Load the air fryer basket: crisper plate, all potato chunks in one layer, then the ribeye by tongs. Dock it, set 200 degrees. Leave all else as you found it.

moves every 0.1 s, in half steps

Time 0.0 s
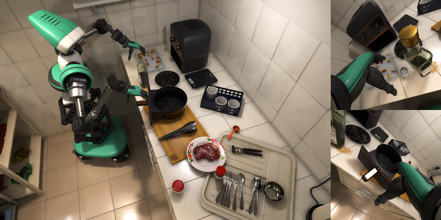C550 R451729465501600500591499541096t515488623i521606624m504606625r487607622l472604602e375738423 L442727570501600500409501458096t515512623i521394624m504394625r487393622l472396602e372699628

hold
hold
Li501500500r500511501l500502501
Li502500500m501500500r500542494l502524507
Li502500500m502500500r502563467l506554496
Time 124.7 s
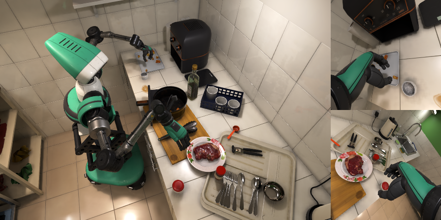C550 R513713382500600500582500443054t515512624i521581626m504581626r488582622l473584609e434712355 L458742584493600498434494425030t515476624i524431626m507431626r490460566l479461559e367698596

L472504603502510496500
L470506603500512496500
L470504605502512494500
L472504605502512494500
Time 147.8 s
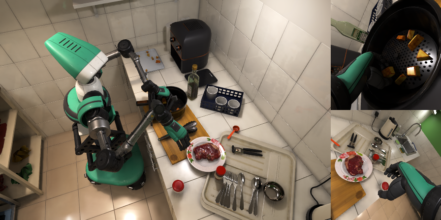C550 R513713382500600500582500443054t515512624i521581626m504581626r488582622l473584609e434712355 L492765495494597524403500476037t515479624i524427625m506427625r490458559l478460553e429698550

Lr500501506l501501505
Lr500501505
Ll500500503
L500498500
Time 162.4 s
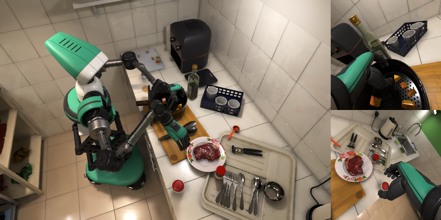C550 R513713381500600500582500443054t515512624i521581626m504581626r488582622l473584609e434712355 L517745485524597500431517430038t515480625i524427626m507426626r490460566l478460559e435710534

L475420544500492502500e485440539
L461454569498488502500e481464564
L451484588498484504500e476488580
L447498594498482506500e472500582
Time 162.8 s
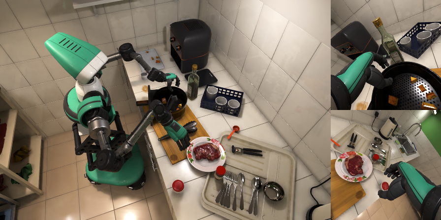C550 R513713382500600500582500443054t515512624i521581626m504581626r488582622l473584609e434712355 L508736500523597501437515424038t515480625i524427626m507426626r490460566l478460559e431702546

L446504597498482506500e468502581
L445506595498484506500e462500579
L445506595498484506500e454484576
L445506595498482506500e447472570
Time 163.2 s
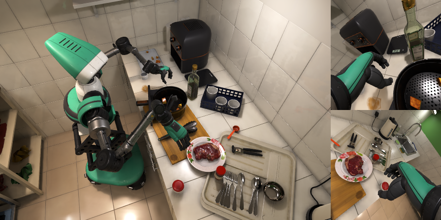C550 R513713382500600500582500443054t515512624i521581626m504581626r488582622l473584609e434712355 L498737517520598501445512418038t515480625i524427626m507426626r490460566l478460559e423701563

L446506597498482506500e443474567
L446506597498482506500e441488565
L445506595498482506500e439500563
L447506594498482506500e440510557
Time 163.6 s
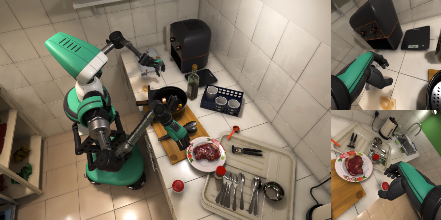C550 R513713382500600500582500443054t515512624i521581626m504581626r488582622l473584609e434712355 L486738537516599502455509411038t515480625i524427626m507426626r490460566l478460559e411698577

L447504594498482504500e436510553
L445506595498484506500e432508550
L445504595500484506500e429506544
L447504593500482506500
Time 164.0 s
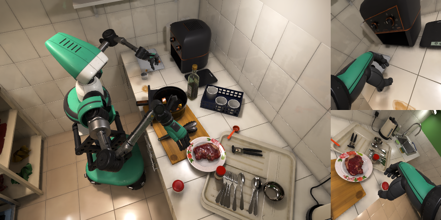C550 R513713382500600500582500443054t515512624i521581626m504581626r488582622l473584609e434712355 L473739560513599503468507406038t515480625i524427626m507426626r490460566l478460559e396700588

L447502593498482504500
L447506593498484504500
L447504594498484504500
L447504593498482506500
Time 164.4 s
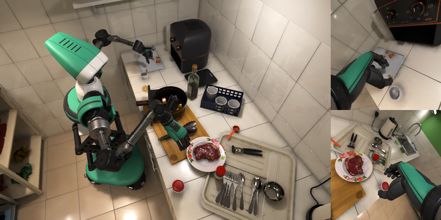C550 R513713382500600500582500443054t515512624i521581626m504581626r488582622l473584609e434712355 L461740579509600502480504402038t515480625i524427626m507426626r490460566l478460559e380703595

L447504593498482506500e433510515
L447504593498484504500e433508511
L447502594498484504500
L447504594500482504500
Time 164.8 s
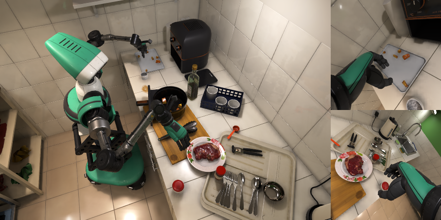C550 R513713382500600500582500443054t515512624i521581626m504581626r488582622l473584609e434712355 L450741599506600501492502400038t515480625i524427626m507426626r490460566l478460559e366706597

L447502593500482504500
L447504593498482504500
L447504593498484504500
L447504593498484504500
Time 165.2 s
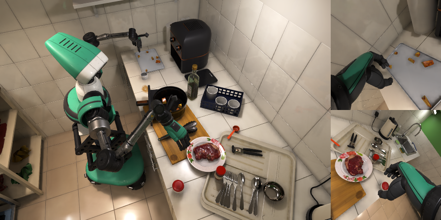C550 R513713382500600500582500443054t515512624i521581626m504581626r488582622l473584609e434712355 L438742619503600501504500400038t515480625i524427626m507426626r490460566l478460559e355710597

L449510592500484504500
L449522588500484504500
L460544571500486504500
L475566544500492502500
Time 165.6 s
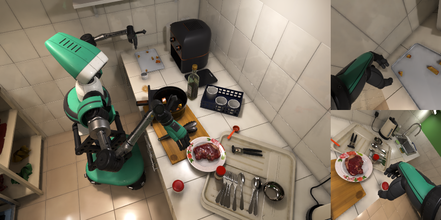C550 R513713382500600500582500443054t515512624i521581626m504581626r488582622l473584609e434712355 L429749636500600500515500401038t515480625i524427626m507426626r490460566l478460559e349712596

L488572521500496500500
L496558506
L498536500
L500516498
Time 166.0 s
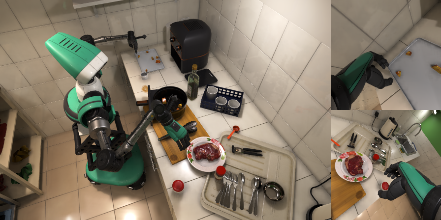C550 R513713382500600500582500443054t515512624i521581626m504581626r488582622l473584609e434712355 L427760637500600500516500401038t515480625i524427626m507426626r490460566l478460559e347714596

hold
hold
hold
L508516499i500499500
L516536499
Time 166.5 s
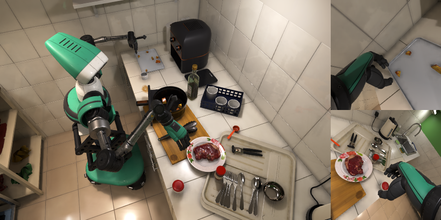C550 R513713382500600500582500443054t515512624i521581626m504581626r488582622l473584609e434712355 L428761637500600500516500401039t515480625i524427626m507426626r490460566l478460559e348714596

L516552499
L510556499
L506546502
L506532502
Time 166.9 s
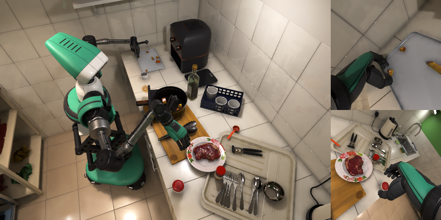C550 R513713382500600500582500443054t515512624i521581626m504581626r488582622l473584609e434712355 L431772637500600500515500401039t515480625i524426626m507426626r490460566l478460559e351715597

L504516500
hold
L500500500
hold
Lt500496500i500504500m500504500
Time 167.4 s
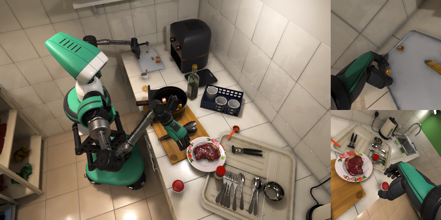C550 R513713382500600500582500443054t515512624i521581626m504581626r488582622l473584609e434712355 L431774637500600500515500401039t515480625i524426626m507427626r490460566l478460559e352716597

Lt500494500i500506500m500506500
L500498500t500494500i500506500m500506500
Lt500495500i500507500m500506500
Lt500495500i500507500m500506500
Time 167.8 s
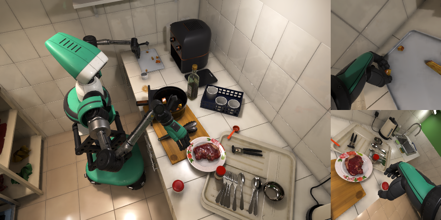C550 R513713382500600500582500443054t515512624i521581626m504581626r488582622l473584609e434712355 L431774637500600500515500401025t515474625i524433626m507433626r490460566l478460559e352716597

L500498500t500495500i500507500m500506500
Lt500495500i500507500m500506500
Lt499495500i500507500m500506500
Lt499499499i500507499m500502499
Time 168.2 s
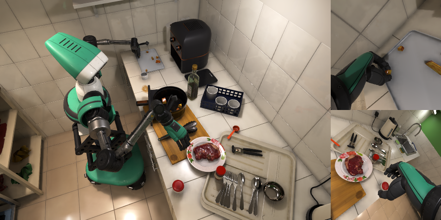C550 R513713382500600500582500443054t515512624i521581626m504581626r488582622l473584609e434712355 L431774637500600500515500401013t515469625i524442626m507440627r490460566l478460559e352716597

Lt500496499i500503499m500503499
Lt501492498i499503499m499504498r500500499
Lt501488497i499503499m499506498r500500497l501500498
L498496500t501488496i499504498m499507497
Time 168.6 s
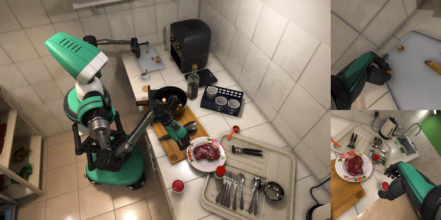C550 R513713382500600500582500443054t515512624i521581626m504581626r488582622l473584609e434712355 L431774637500600500515500401008t515466624i523446625m506441626r490460564l479460558e352716597

L498478500t501489497i499505498m500508497r500500497l501499497
L500458500r500500497
L502440500l500500498
L500432500t500490497r500500497l500500498
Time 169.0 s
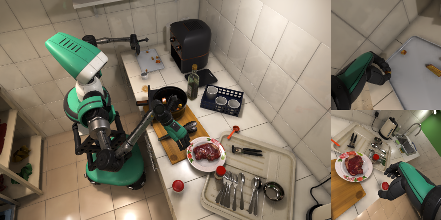C550 R513713382500600500582500443054t515512624i521581626m504581626r488582622l473584609e434712355 L431764637500600500516500401006t516465624i523447624m506442626r490460561l479460555e351715597

L500438500
L500454500r500499497l500499498
L500476500e502490502
Ll500499498
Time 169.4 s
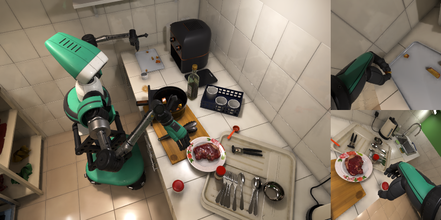C550 R513713382500600500582500443054t515512624i521581626m504581626r488582622l473584609e434712355 L431756637500600500515500401006t516465624i523447624m506442626r490459558l478459553e351713597

Lr499499498l500499498
hold
Lt500493498i500502499m500506497
L504500504500506500500t500498499i500501500m500502499r500500501l500500501
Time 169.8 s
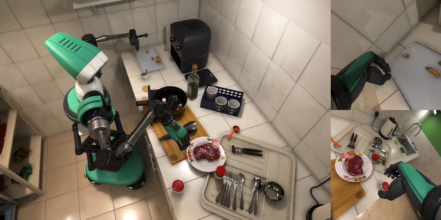C550 R513713382500600500582500443054t515512624i521581626m504581626r488582622l473584609e434712355 L431756637500600500515500401006t516465624i523447624m507442626r490458556l478458551e351713597

L507500509500514500500t500501500i500499500m500499500r501501501
L511502513500522500500t500501500i500498500m500499500
L513502517500528500500t500501500i500497500m500498500
L516502519500532500500t500502500i500497500m500498500
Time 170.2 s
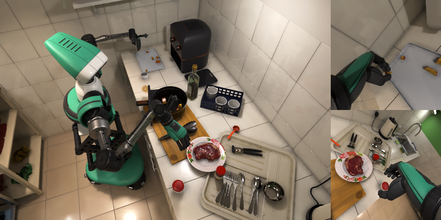C550 R513713382500600500582500443054t515512624i521581626m504581626r488582622l473584609e434712355 L434757640500600500501500400009t516467624i523446624m507440626r491459557l478458552e350713597

L516504521500534500500t500505500i500492501m500494500r500500501l500501501
L516504521500536498500t500510500i500486500m500490499r500502503l501502503
L516504519500536498500t500508500i500488500r499501506l501502505
L516504519500534498500r499500504
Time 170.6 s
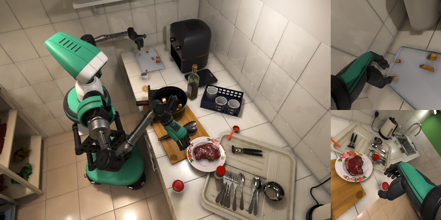C550 R513713382500600500582500443054t515512624i521581626m504581626r488582622l473584609e434712355 L437758645499600500472500404030t516476624i523432625m507430625r490461562l479460556e349713596

L518504521500534498500t499501500i500497501m500499500r500500502l500501504
L518502521500534498500r500500502l500500502
L518502521500534500500r500500502
L518502521500534500500r500500502l500500501
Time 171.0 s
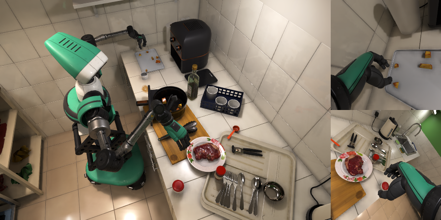C550 R513713382500600500582500443054t515512624i521581626m504581626r488582622l473584609e434712355 L441758649499600500449499414032t515477624i523430626m507429625r490460564l478460559e350713596

L518504521500534498500r500500502
L516504519502534498500
L516504519502534498500r500499501
L516502519500532498500
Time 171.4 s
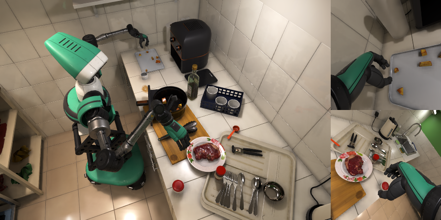C550 R513713382500600500582500443054t515512624i521581626m504581626r488582622l473584609e434712355 L445759653500600500429500429032t515477624i523430626m507429625r490460566l478461560e352714597

L513502517500528500500
L511502513500522500500
L507502509500516500500
hold
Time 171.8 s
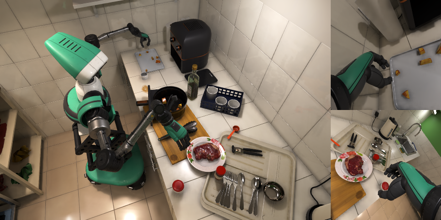C550 R513713382500600500582500443054t515512624i521581626m504581626r488582622l473584609e434712355 L447760656500600500420500441032t515477624i523430626m507429625r490460566l478461560e356714597

hold
hold
L507518493500508500500t500501500i500499500m500499500
L513538489500514500500
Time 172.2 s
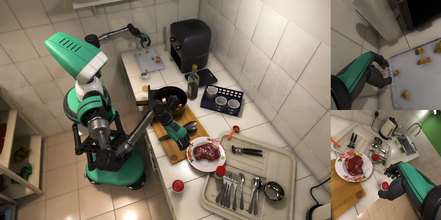C550 R513713381500600500582500443054t515512624i521581626m504581626r488582622l473584609e434712355 L448762655499600500417500444033t515477624i523429626m507429625r490460566l478461560e356714597

L513552491500512500500
L507556493500508500500t500501500
L506546494
L504530494500502498500
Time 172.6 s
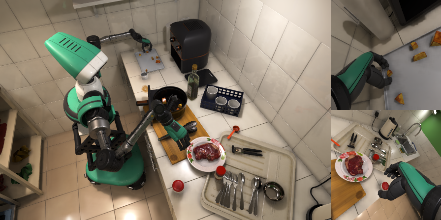C550 R513713382500600500582500443054t515512624i521581626m504581626r488582622l473584609e434712355 L450773654499600500415500448034t515478624i523429626m507429625r490460566l478461560e358716597

L502514496
hold
hold
Lt500497500i500504500m500503500
L500498500t500495500i500506500m500505500
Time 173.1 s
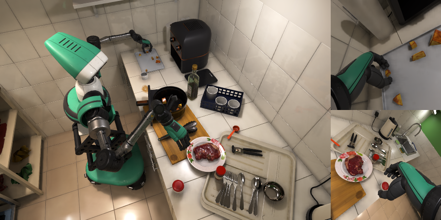C550 R513713382500600500582500443054t515512624i521581626m504581626r488582622l473584609e434712355 L450774654500600500414500448031t515476624i523431626m507430625r490460566l478461560e358717597

L500496500i500506500m500505500
Lt500496500i500506500m500505500
Lt500496500i500506500m500505500
Lt500496500i500506500m500505500
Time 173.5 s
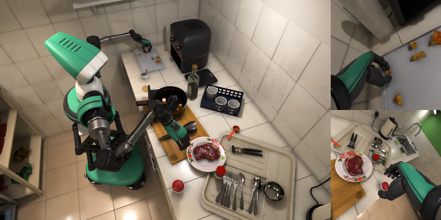C550 R513713382500600500582500443054t515512624i521581626m504581626r488582622l473584609e434712355 L450773654500600500414500448018t515471624i523439626m507437625r490460566l478461560e358717597

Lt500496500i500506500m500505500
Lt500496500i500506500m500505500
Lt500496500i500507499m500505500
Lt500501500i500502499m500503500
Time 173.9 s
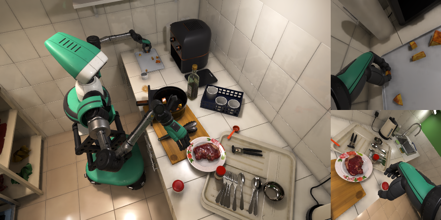C550 R513713382500600500582500443054t515512624i521581626m504581626r488582622l473584609e434712355 L450773654500600500414500448011t515469625i524445626m507442626r490460566l478461560e358716597

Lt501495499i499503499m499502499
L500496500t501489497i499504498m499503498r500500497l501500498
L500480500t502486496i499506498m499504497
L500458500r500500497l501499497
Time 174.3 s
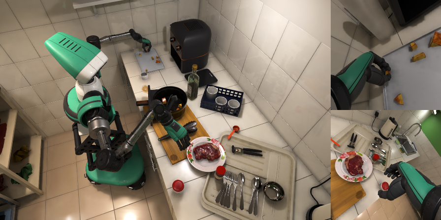C550 R513713382500600500582500443054t515512624i521581626m504581626r488582622l473584609e434712355 L450771654500600500414500448004t515464623i524447625m506443624r490460564l479461558e358716597

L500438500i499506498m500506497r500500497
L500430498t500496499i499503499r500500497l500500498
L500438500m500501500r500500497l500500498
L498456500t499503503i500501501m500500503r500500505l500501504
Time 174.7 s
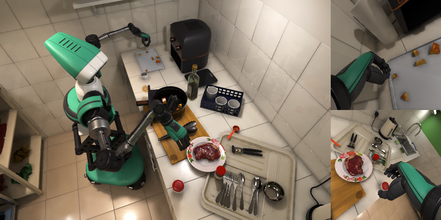C550 R513713381500600500582500443054t515512624i521581626m504581626r488582622l473584609e434712355 L450758653500600500414500448000t516459622i523449624m506447623r490460560l479460555e357714597

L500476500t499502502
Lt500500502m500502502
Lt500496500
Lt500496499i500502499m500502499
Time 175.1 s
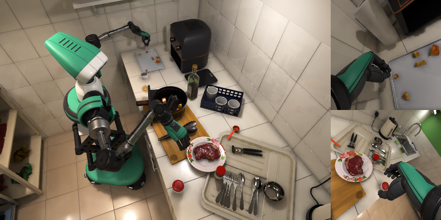C550 R513713382500600500582500443054t515512624i521581626m504581626r488582622l473584609e434712355 L450756653500600500414500448000t515459625i523449626m506449626r490460566l479461560e357714597

Lt501491497i499504498m500504498r500500498l500500498
Lt501489496i499506498m500505497r500500497l501500497
L498500500500498500500t501494498i499503499m500503499l501500498
L496500498500490500500t500502499i500496500m500495500r499500500l501500500
L492502495500482500500t500514500i501485501m500484501r500500502l500500502
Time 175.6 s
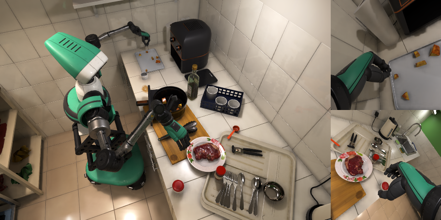C550 R513713382500600500582500443054t515512624i521581626m504581626r488582622l473584609e434712355 L449756653500600500415500447000t515458624i524450625m506449625r490460564l479461557e357714597

L485502493500474500500t500520501i502481501m500479502r500500502
L481502491500468500500i500484500m500485500
L481504489500464500500r500500501
L481504489500462502500
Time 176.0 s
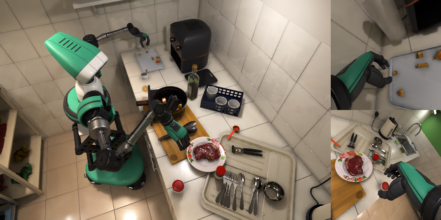C550 R513713382500600500582500443054t515512624i521581626m504581626r488582622l473584609e434712355 L446757652501600500430501428033t515477625i524430626m506429625r490460566l479461559e353714597

L481504489500462502500
L481504491500462500500
L481504491500462500500
L481504489500462502500
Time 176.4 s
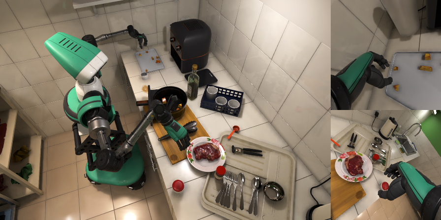C550 R513713382500600500582500443054t515512624i521581626m504581626r488582622l473584609e434712355 L442758649500600500453500412034t515478625i524429625m506429625r490460566l479461559e351714597

L481504489500462502500
L483504489500462500500
L483504489500462500500
L481504489500462502500
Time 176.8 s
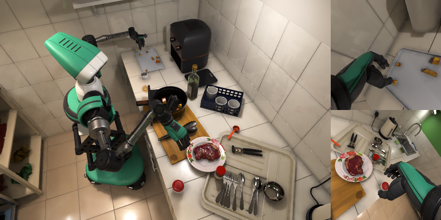C550 R513713382500600500582500443054t515512624i521581626m504581626r488582622l473584609e434712355 L438759647501600500479500402034t515478625i524429625m506429625r490460566l479461559e351714597

L481504489500462502500
L481504491500462500500
L481504491500462500500
L481504491500462502500
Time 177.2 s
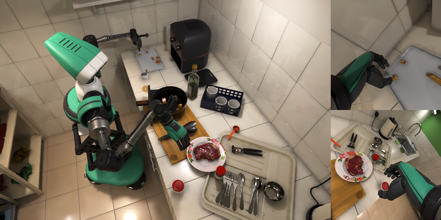C550 R513713382500600500582500443054t515512624i521581626m504581626r488582622l473584609e434712355 L434760645501600501507500400034t515478625i524429625m506429625r490460566l479461559e353715597

L483502489500464502500
L485502491500470500500
L488502495498476500500
L492502497498484502500
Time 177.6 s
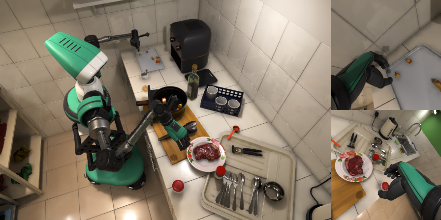C550 R513713382500600500582500443054t515512624i521581626m504581626r488582622l473584609e434712355 L431760644501600501528501404034t515478625i524429625m506429625r490460566l479461559e355715597

L496500498500492502500
hold
L500500498
hold
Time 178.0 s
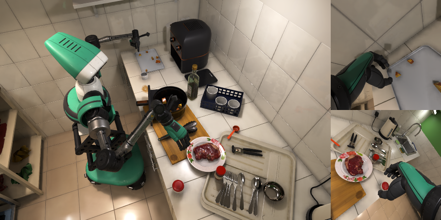C550 R513713382500600500582500443054t515512624i521581626m504581626r488582622l473584609e434712355 L431760643500600500533501406034t515478625i524429625m506429625r490460566l479461559e356715597

L502504500t500501500i500499500m500499500
L506520504
L510536505i500499500e512498501
L512550505
